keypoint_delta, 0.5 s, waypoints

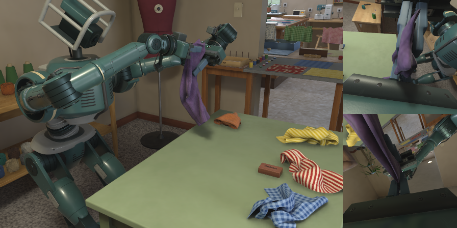R 86 192 1154, 74 19 64, -61 -18 77, 4. L 76 275 1150, -63 57 -53, -65 -1 76, 4. Base. Camera 1362, -1 35 94, 100 2 0

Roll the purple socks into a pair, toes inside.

R500500500497499503503501496 L511487509480499523520499476
